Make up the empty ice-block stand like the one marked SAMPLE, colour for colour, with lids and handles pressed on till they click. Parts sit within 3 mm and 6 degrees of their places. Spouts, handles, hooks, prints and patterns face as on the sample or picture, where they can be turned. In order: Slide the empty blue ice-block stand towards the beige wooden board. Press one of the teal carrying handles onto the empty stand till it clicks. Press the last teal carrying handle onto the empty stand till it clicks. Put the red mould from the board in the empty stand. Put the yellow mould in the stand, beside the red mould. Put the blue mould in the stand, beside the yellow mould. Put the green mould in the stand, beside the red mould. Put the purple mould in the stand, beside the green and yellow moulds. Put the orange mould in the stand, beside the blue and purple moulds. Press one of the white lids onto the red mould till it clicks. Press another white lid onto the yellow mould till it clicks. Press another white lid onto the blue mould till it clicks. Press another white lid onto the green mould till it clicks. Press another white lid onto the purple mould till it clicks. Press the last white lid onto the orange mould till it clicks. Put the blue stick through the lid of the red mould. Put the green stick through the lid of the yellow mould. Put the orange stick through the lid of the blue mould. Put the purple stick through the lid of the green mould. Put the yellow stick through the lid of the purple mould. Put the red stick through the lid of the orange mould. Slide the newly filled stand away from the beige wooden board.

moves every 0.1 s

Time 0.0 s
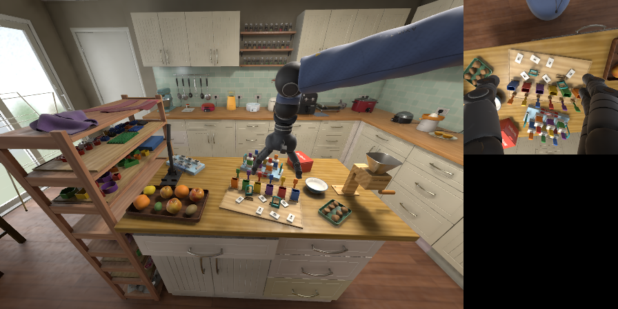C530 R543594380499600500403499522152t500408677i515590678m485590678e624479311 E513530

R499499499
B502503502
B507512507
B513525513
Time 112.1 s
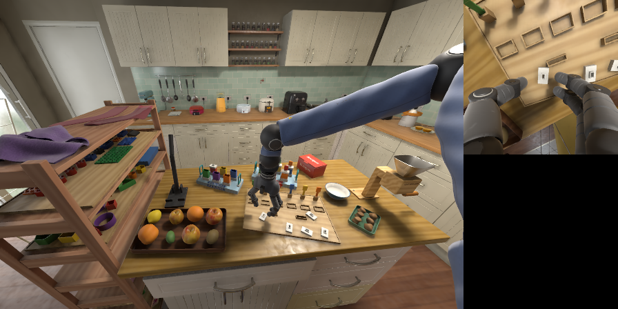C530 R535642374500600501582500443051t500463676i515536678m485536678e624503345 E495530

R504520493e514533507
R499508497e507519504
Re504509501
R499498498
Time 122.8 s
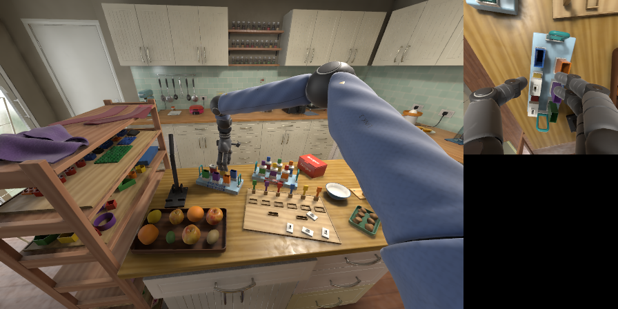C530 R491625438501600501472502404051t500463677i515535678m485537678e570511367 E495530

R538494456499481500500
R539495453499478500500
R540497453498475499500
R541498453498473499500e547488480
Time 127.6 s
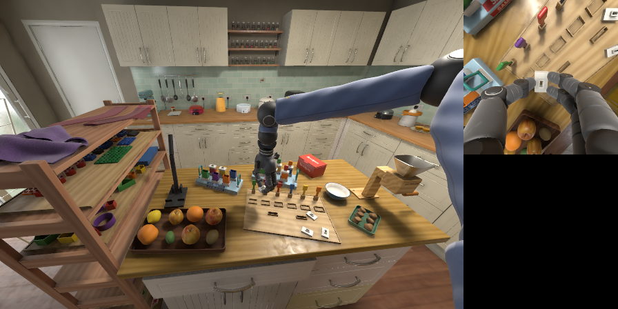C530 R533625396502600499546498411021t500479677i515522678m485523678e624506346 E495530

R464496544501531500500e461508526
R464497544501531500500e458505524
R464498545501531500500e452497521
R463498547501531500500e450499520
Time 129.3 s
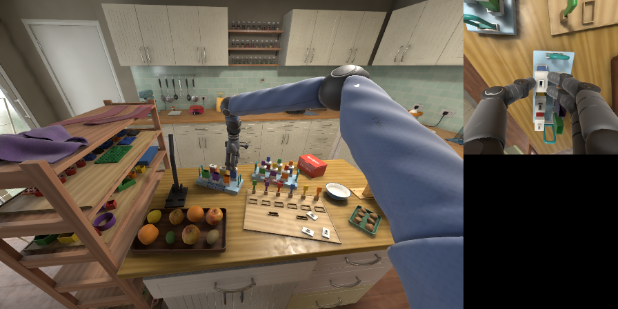C530 R500628439500600499462499408021t500479677i515521678m485523678e577514367 E495530

R499503497
R499504498
R499505499
R499505499
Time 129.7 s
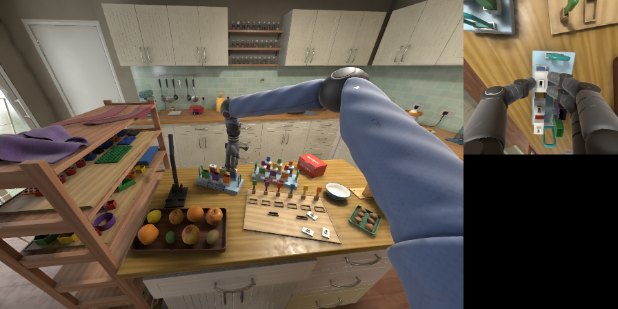C530 R500630438500600499462499408021t500479677i515521678m485523678e577515367 E495530

R499504499
R499504498
R499498498
hold
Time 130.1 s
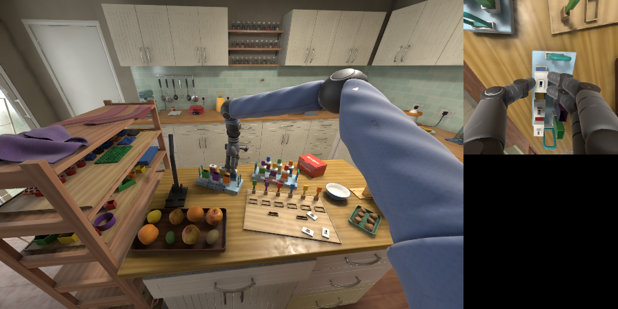C530 R500631438500600499462499408021t500479677i515521678m485522678e578516367 E495530

R499499499
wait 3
Rt500510496i500491497m500492497
Rt500519492i500484494m500484494
R499500499t500529486i500477490m500477491
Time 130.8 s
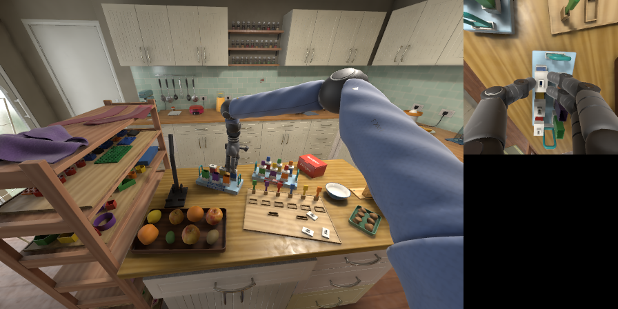C530 R500631438500600499462499408019t500480676i515521678m485522678e578516367 E495530

Rt500527488i500478491m500479492
R499502498t500521491i500482493m500482494
Rt500513494i500489497m500490497
R500506499t500514494
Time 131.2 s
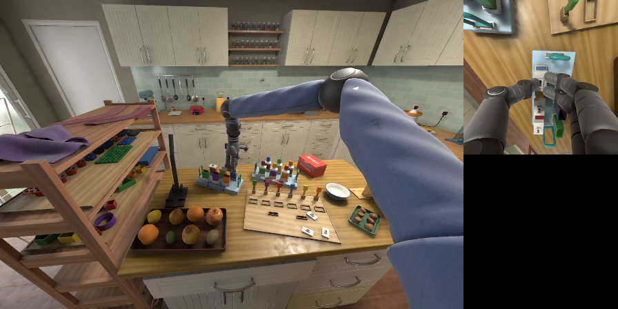C530 R500630439500600499462499408005t500487674i515515676m485515676e578516368 E495530

R500508499t500515493i500488496m500490496
R500511499
R499513499t500516492i500487495m500489495
R499514499
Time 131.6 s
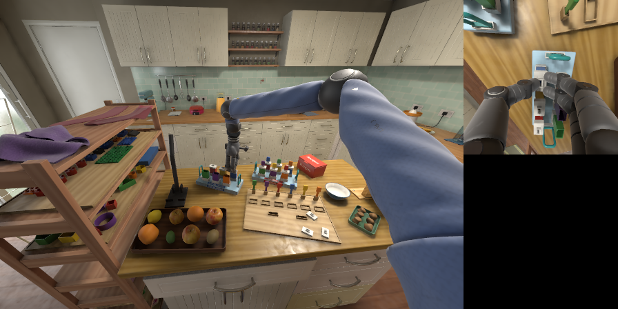C530 R500631439500600499462499408005t500487674i515515676m485515676e577517368 E495530

R500516499t500517492i500486495m500488496
R499499500t500518491m500487495
hold
R499500499t500519490i500484493m500486494
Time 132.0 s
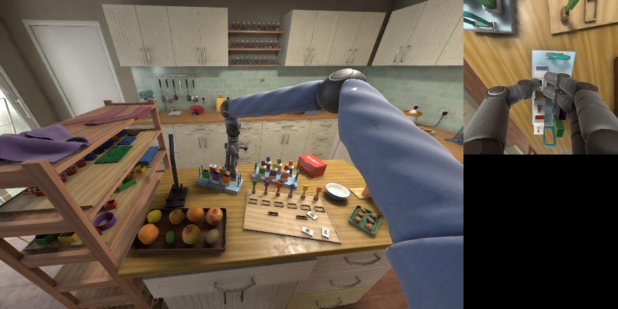C530 R500630439500600499462499408005t500488674i515515676m485515676e577516368 E495530

R500500497
Rt500520489i500483493m500484493
hold
Rt500518490i500485493m500486494
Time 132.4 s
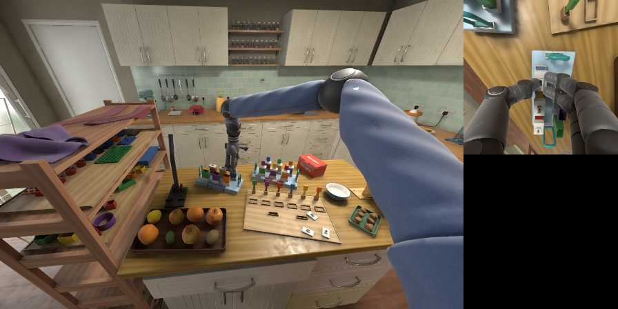C530 R500630439500600499462499408005t500488674i515515676m485515676e578516367 E495530

R500500498t500503497i500498498m500498498
R500499498t500484502i500513501m500514501
Rt500475503i500520502m500520502
Rt500472504i500521503m500521503
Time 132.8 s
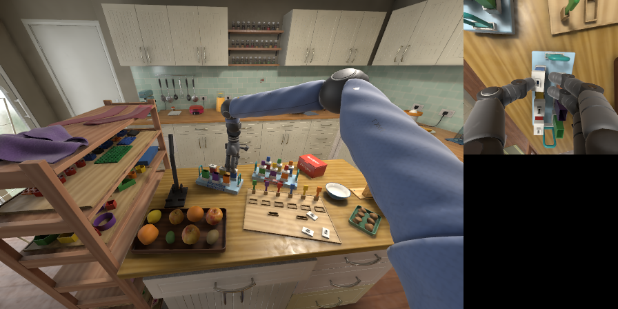C530 R500630438500600499462499408034t500472676i515528677m485528677e578516367 E495530

Rt500478502i500512502m500512502
Rt500494500i500505500
Rt500501500i500501500m500501500
R499498499t500505500
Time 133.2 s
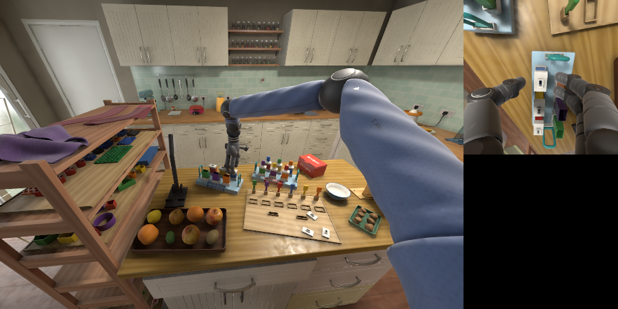C530 R500630438500600499462499408053t500460677i515536678m485536678e578516367 E495530

hold
hold
R500493498
R502487496500501500500
R512484487500504500500e512488494
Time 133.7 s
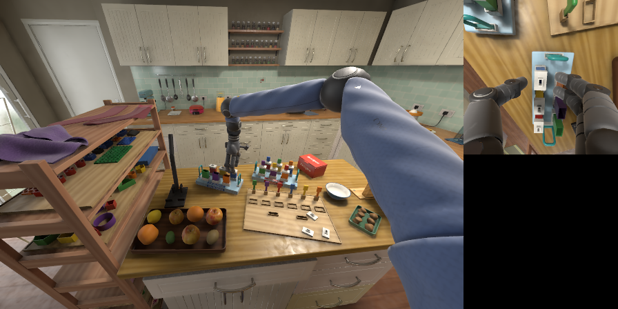C530 R501628438500600499462499408051t500463677i515536678m485536678e579515366 E495530

R523486477500508499500e524480488
R535489468500513500500e540485485
R542492462500517500500e552494483
R546494459499520500500e557501481
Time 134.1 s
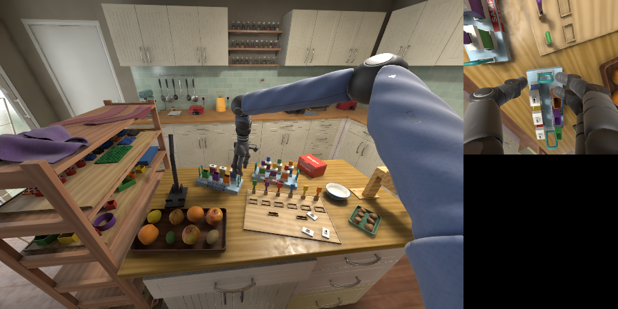C530 R514624426500600500446500416051t500463677i515536678m485536678e596508360 E495530

R546495458499522500500e557504479
R545497457499525500500e556506477
R545497458499526500500e550494472
R546497457499528500500e548493469
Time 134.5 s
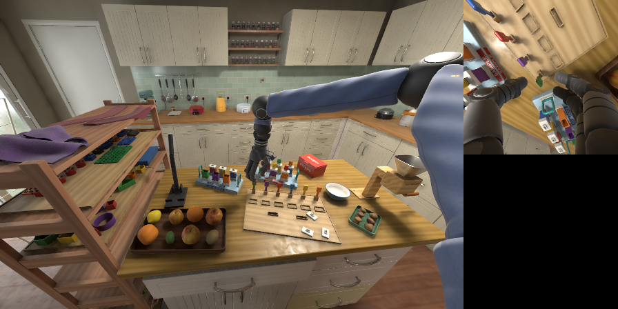C530 R533623409499600500420499440051t500463677i515536678m485536678e619507349 E495530

R546497457499529500500e550502468
R547499457498529500500e552511467
R546500458498529500500e551514465
R546501458499528500500e549516463
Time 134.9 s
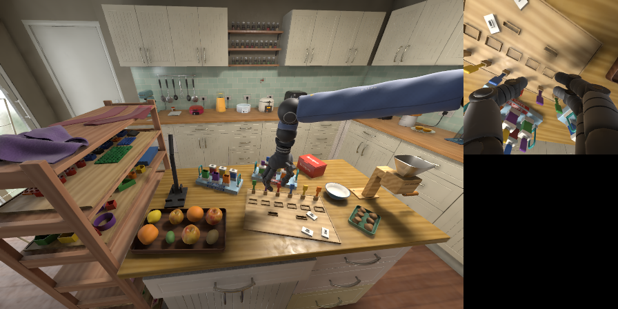C530 R553623391498600500402498478051t500463677i515536678m485536678e642509334 E495530

R545502458499528499500e550517460
R545503457499527499500e548520458
R545506458499526499500e546523456
R545510459499524500500e543527454
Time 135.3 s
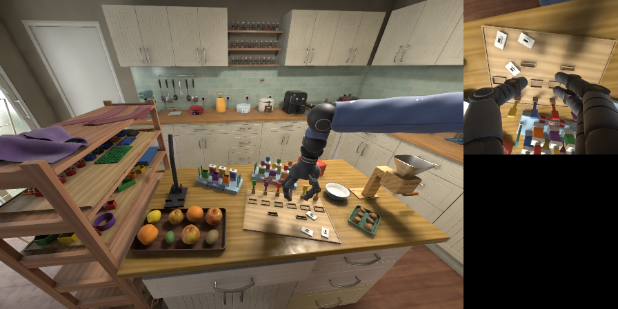C530 R573625374498600500402498518051t500463677i515536678m485536678e662517316 E495530

R544514460499521500500e541530452
R542520461499518499500e539535453
R538526464499515499500e532535457
R529531472499510499500
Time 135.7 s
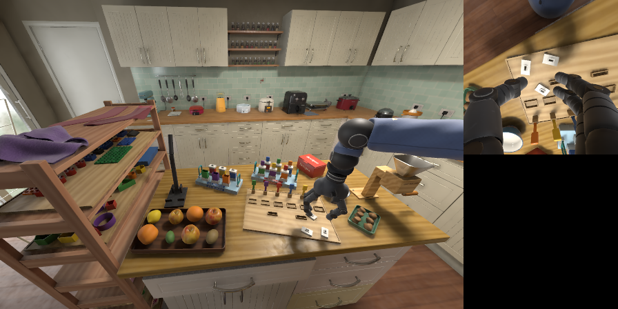C530 R591634358497600500410497544051t500463677i515536678m485536678e678530296 E495530

R519533481500506499500
R509526490500503499500
R503517496
R500507498
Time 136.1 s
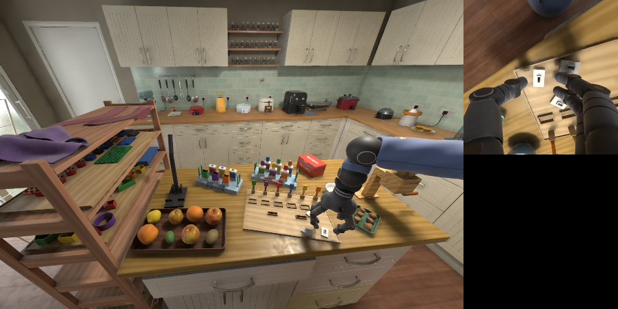C530 R596645354498600500413498549051t500463677i515536678m485536678e682538291 E495530

R499501499
hold
hold
R500503499t500504500i500495500m500496500
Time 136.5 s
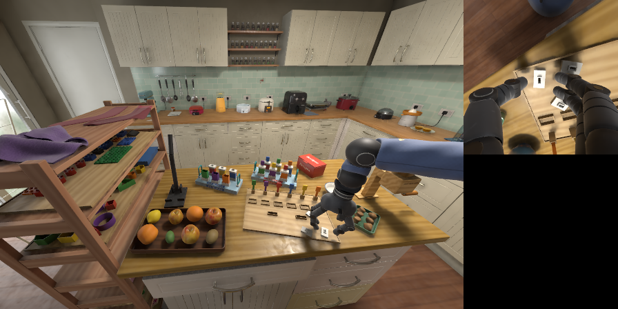C530 R597646354498600500413498549051t500463677i515536678m485536678e682538291 E495530

R501508500t500505500m500495500
R501510500t500505500i500494500m500495500
R500510499t500505500i500494500m500495500
R499508499t500505500i500495500m500495500e501501499
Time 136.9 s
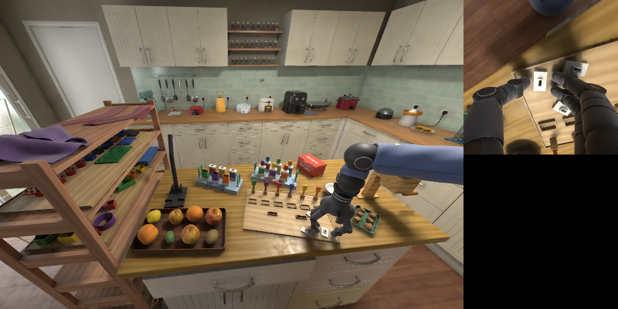C530 R597651354498600500413498549038t500469677i515529678m485530678e682540292 E495530

R499505499t500505500i500494500m500495500
Rt500505500i500494500m500495500
Rt500505500i500494500m500495500
Rt500505500i500494500m500495500
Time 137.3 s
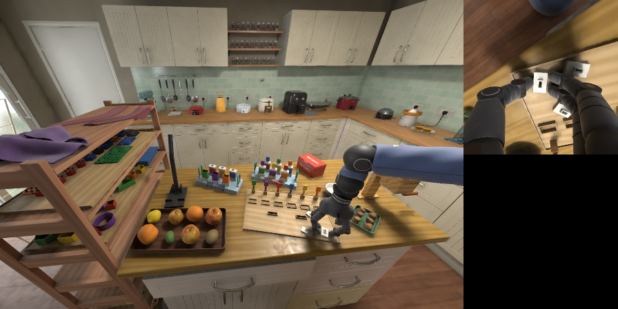C530 R597652354498600500413498549026t500475677i515522678m485524678e682539292 E495530

R499499499t500505500i500494500m500495500
Rt500505500i500494500m500495500
Rt500501500i500498500m500499500
R499498499t500504498i500497498m500498499
R499493499t500506498i500496498m500497499
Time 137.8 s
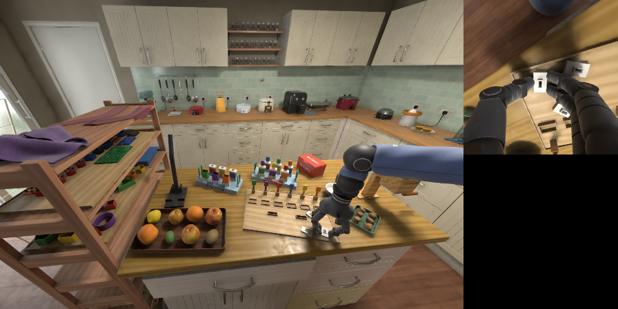C530 R597652354498600500413498549023t500476677i515520679m485522678e682539292 E495530

R497485500
R491472503500499500500t500506498i500495498m500496498
R483463509500497500500
R470461517500494500500e483473525
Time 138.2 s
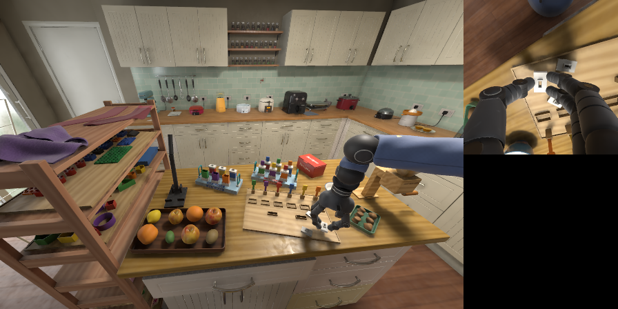C530 R594642356498600501412498548021t500477677i515520678m485521678e680535294 E495530

R458465525500490500500i500495499m500496499e472465539
R450472530500487500500e464465547
R447479532500485500500e461471548
R447485532500483500500e459476547
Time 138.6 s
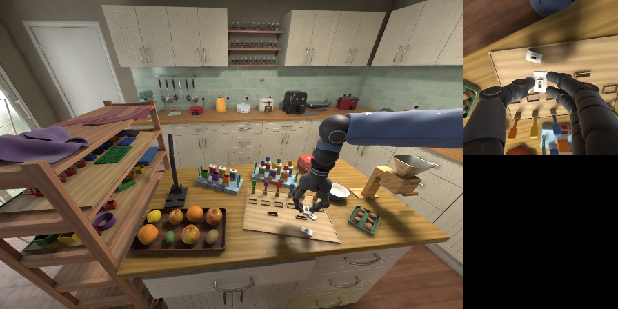C530 R575630368498600500405499531021t500477677i515520678m485521678e665520313 E495530

R446489532500481501500e455480546
R445492532500480501500e455484544
R445495533501479501500e452487542
R445497533501478501500e452490539
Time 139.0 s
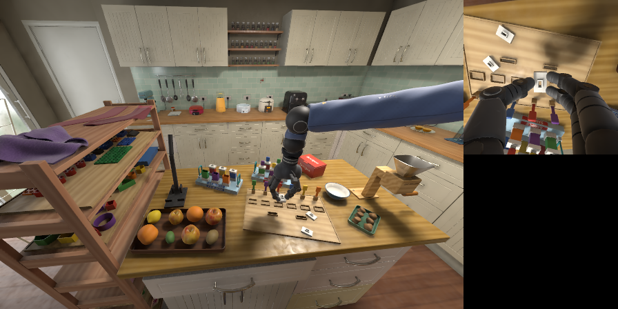C530 R552627382498600499400499502021t500477677i515520678m485521678e644511333 E495530

R445498533501477501500e450493537
R445498533501477501500e449493534
R445498533501477501500
R445498533501477500500
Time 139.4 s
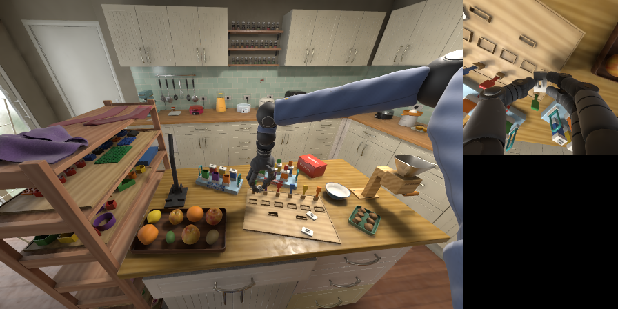C530 R529627396498600498405498469021t500477677i515520678m485521678e620507348 E495530

R445499533501476500500
R445499534501477501500e443497524
R446499533501477501500e441498521
R446499533501478501500e440500519
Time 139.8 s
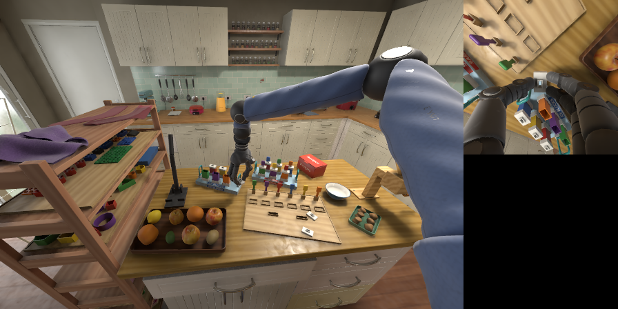C530 R506627410499600497421498438021t500477677i515520678m485521678e595505359 E495530

R445499533501479501500e438502517
R445498533502480500500
R446498533502481500500
R446498533501483500500
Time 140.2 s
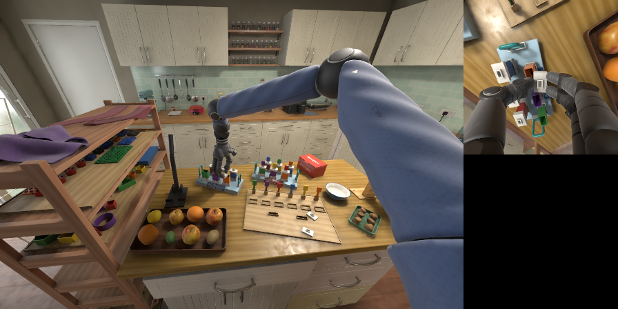C530 R483627424500600497443498418021t500477677i515520678m485521678e567505365 E495530

R447499533501485501500
R452499530502487501500e437511503
R460500525502490500500e444511500
R472500517502494500500e460511500
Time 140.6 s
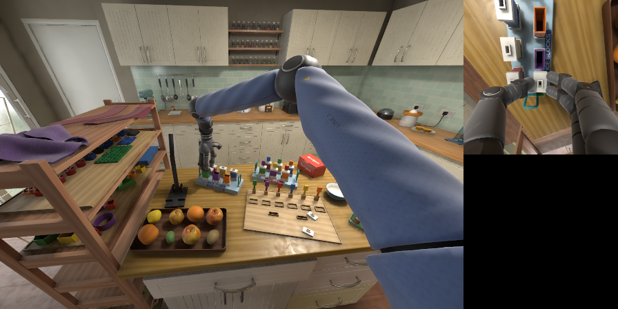C530 R462627437500600497460497408021t500477677i515520678m485521678e541509366 E495530

R484501510501497500500e477510500
R495500504
hold
hold
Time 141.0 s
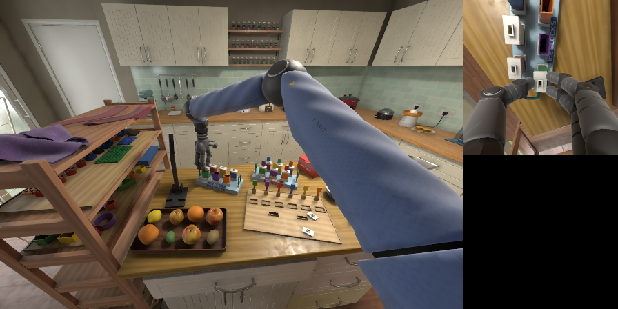C530 R458628440500600497463498407021t500477677i515520678m485521678e535511365 E495530

hold
R499499499501501500500
R499500497502502499500
R499502495502504498500
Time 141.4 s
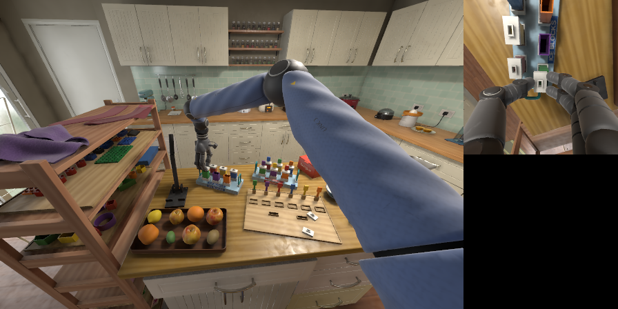C530 R458628440500600499462499408021t500477677i515520678m485521678e536510366 E495530

R499503495502504498500
R499504496
R499504498
R499505499
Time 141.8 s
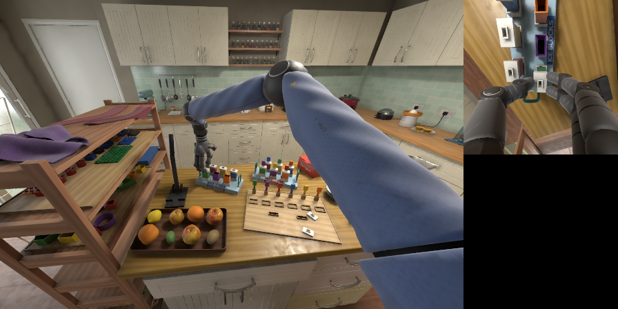C530 R458630439502600501458501409021t500477677i515520678m485521678e535511366 E495530

R499505499
R499498499t500506498m500498500
hold
hold
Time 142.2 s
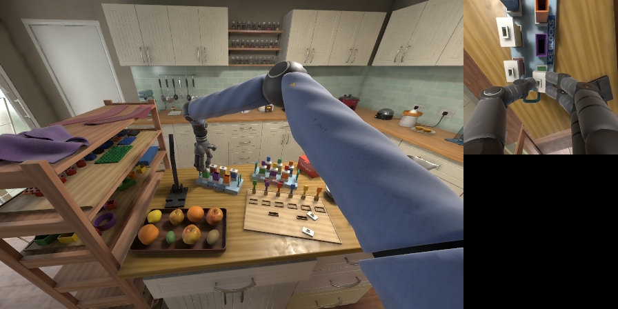C530 R458630439502600501458501409017t500479676i515518678m485520678e535511366 E495530

Rm500497500
Rm500497499
Ri500496499
hold
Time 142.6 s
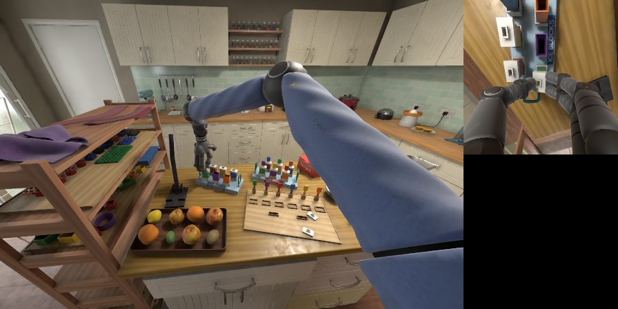C530 R458630439502600501458501409017t500480676i515518678m485520678e535511366 E495530

R499496498
R499493498
R499492499
R500494500
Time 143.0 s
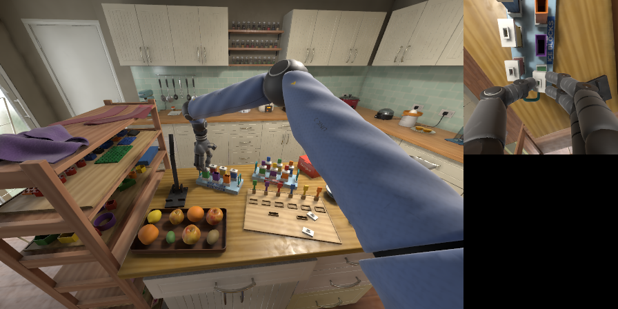C530 R458628439502600501458501409017t500480676i515517678m485520678e535510366 E495530

R500496500
hold
hold
hold
R498500498501498500500
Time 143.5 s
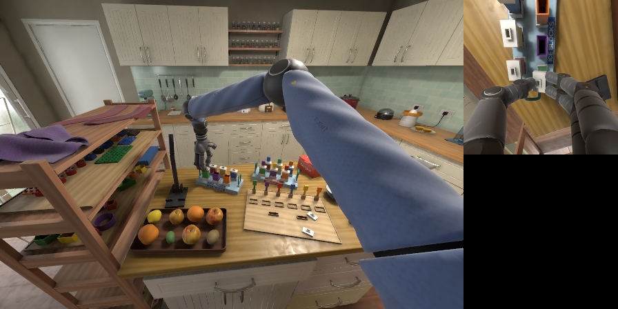C530 R458628439502600501458501409017t500480676i515517678m485520678e535510365 E495530

R498502497502496500500
R498503497
R499504497
R499505498
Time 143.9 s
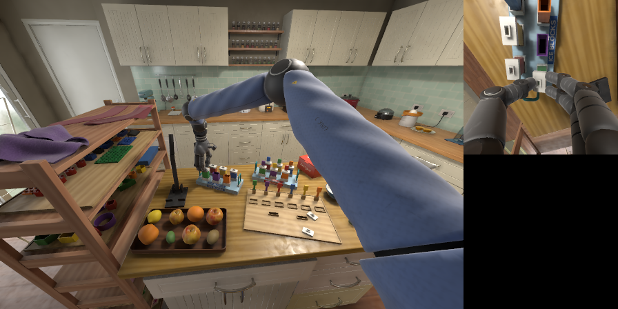C530 R458629439502600502462503408017t500480676i515517678m485520678e536510366 E495530

R499505499
R499504499
R499498498
hold
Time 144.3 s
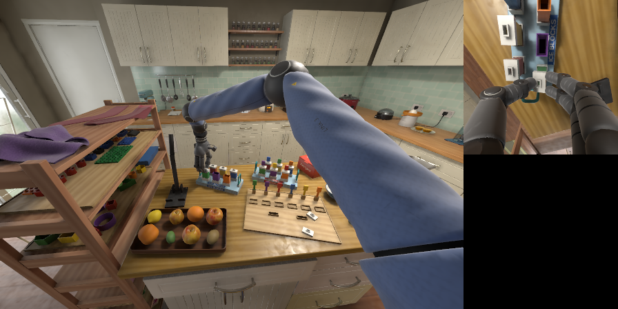C530 R458630439502600502462503408017t500480676i515517678m485520678e536511366 E495530

hold
hold
hold
hold
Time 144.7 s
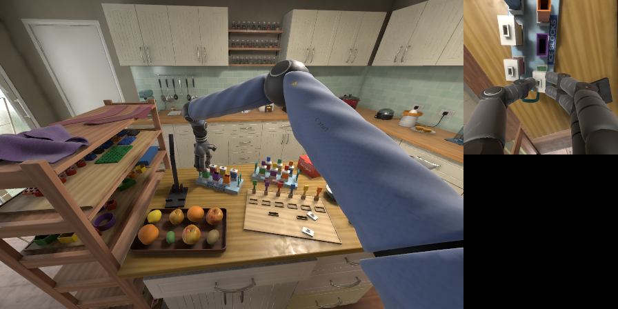C530 R458630439502600502462503408017t500480676i515517678m485520678e536511366 E495530

R499496499
R499493499
R499492499
R500493499
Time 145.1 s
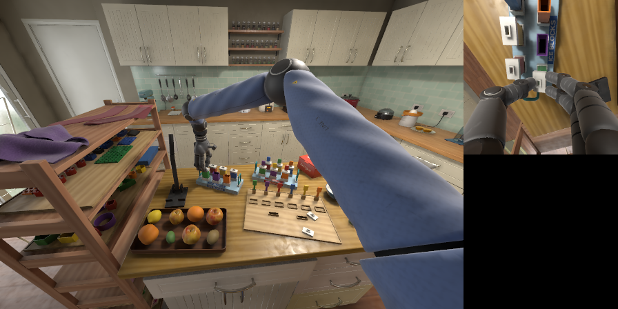C530 R458628439502600502462503408017t500480676i515517678m485520678e536510365 E495530

hold
hold
R499499499
hold
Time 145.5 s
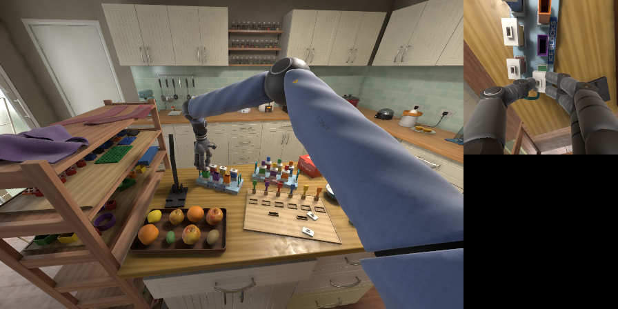C530 R458628439502600502462503408017t500480676i515517678m485520678e536510365 E495530

R499498498501500499500
R498499497503500498500
R498499496507501497500
R497499495510502496500
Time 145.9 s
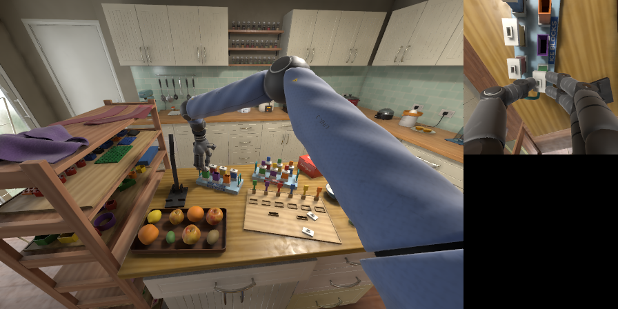C530 R458628438504600507461508408017t500480676i515517678m485520678e536508365 E495530

R497498493511502496500
R497499494510502496500
R498499495508501496500
R498499497505501497500
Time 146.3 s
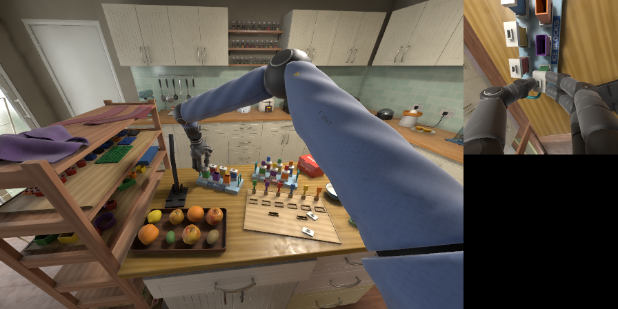C530 R457628437510597521460523411017t500480676i515517678m485520678e535505363 E495530

hold
hold
hold
R500499498
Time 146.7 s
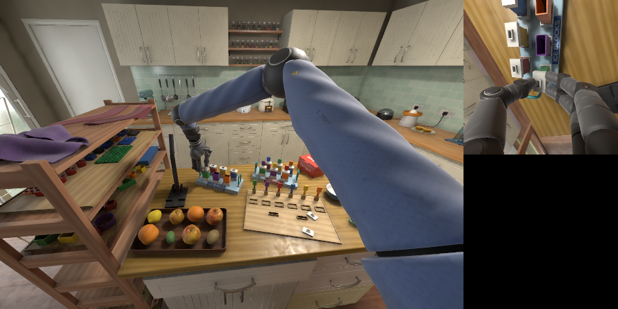C530 R457628437511597522459525412017t500480676i515517678m485520678e534504363 E495530

R500500498500500501500
R500502498501500501500
R501504498
R500505498
